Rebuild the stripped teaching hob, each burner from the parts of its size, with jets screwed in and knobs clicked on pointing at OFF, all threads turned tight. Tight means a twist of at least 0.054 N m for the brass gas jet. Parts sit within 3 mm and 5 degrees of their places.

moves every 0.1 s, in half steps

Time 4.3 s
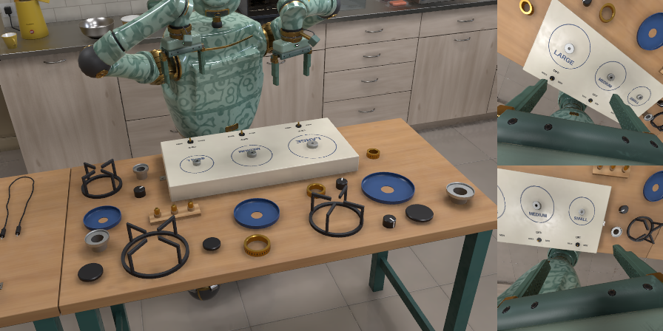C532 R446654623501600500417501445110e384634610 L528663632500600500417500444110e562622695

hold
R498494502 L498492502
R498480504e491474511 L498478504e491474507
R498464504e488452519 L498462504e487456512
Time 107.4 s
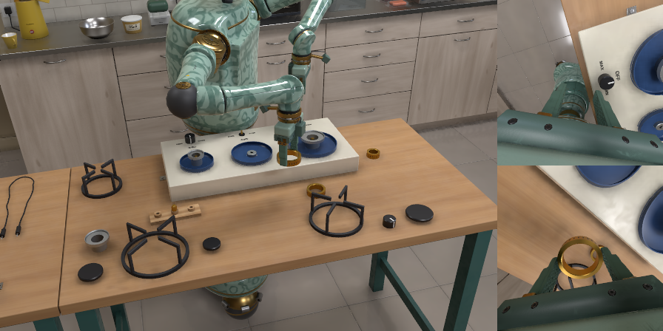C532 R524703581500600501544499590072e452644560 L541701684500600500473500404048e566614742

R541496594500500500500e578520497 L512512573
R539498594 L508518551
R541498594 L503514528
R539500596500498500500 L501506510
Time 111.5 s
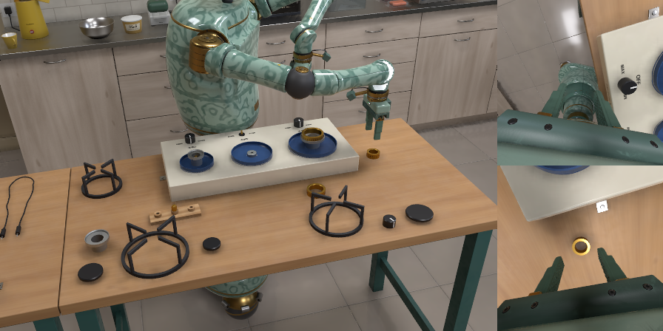C532 R598719634499600500479500598060e532654605 L543704694500600500473500404048e568615752

R518576502500474498500
R508556499500482498500
R502532500500490498500
R498512500
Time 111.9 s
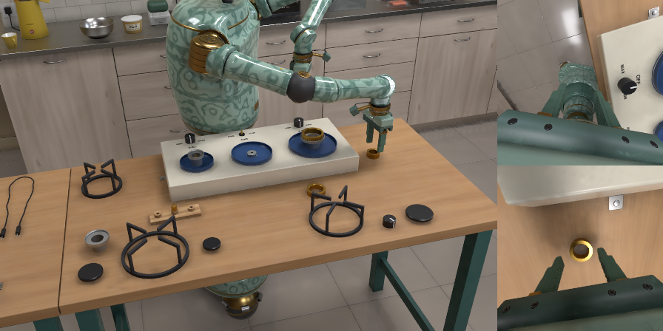C532 R600729634499600500467500595060e533660611 L543704694500600500473500404048e568615752

R498502500500500498500
hold
hold
R498516502
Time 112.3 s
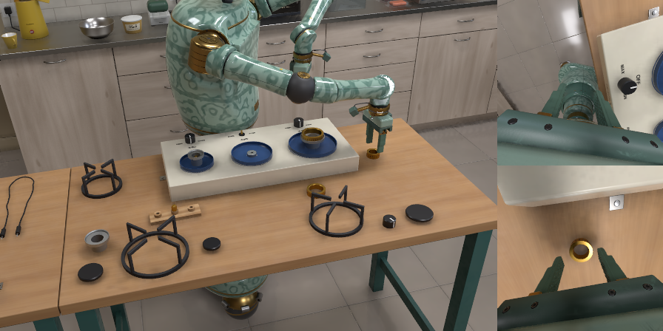C532 R600729634500600500468500595060e533660610 L543704694500600500473500404048e568615752

R496532502502500500500
R496534502
R498524502
R500510500
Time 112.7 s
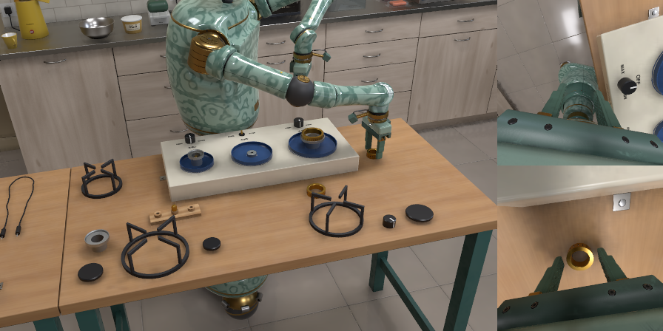C532 R599736634500600501468499595060e532664612 L543704694500600500473500404048e568615752

hold
hold
R498500500500500500472
hold
hold
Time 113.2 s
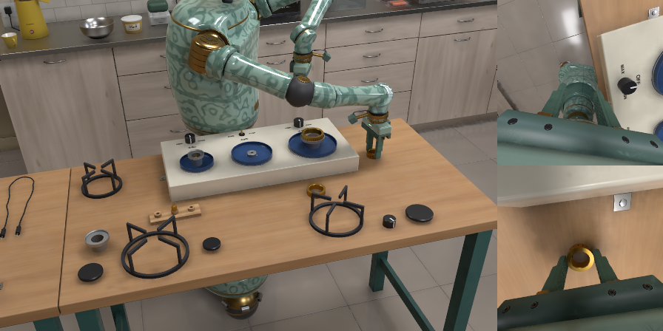C532 R599736634500600501468499595044e532664612 L543704694500600500473500404048e568615752

hold
R500486500
R500466500
R500442500
